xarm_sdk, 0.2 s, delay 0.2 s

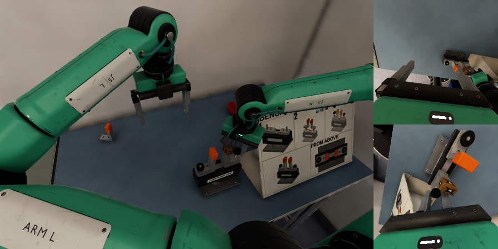R 454 235 144, 7 -3 -100, 38 93 0, 24. L 410 456 317, 0 -1 -100, 50 -87 0, 110. Base. Camera 40 334 648, 71 12 -70, 15 -99 -2
right.set_servo_cartesian([454.1, 235.4, 144.3, 179.8, 4.3, 157.7])
right.set_gripper_position(188)
left.set_servo_cartesian([409.6, 456.0, 316.8, 179.8, 0.3, 29.9])
left.set_gripper_position(850)
base.move(0.0, 0.0, 0.0)

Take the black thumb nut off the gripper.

right.set_servo_cartesian([405.4, 210.1, 170.9, 179.9, 4.3, 150.7])
right.set_gripper_position(1)
left.set_servo_cartesian([409.0, 456.0, 317.0, 180.2, 0.4, 29.8])
base.move(-0.1, 0.0, 0.0)
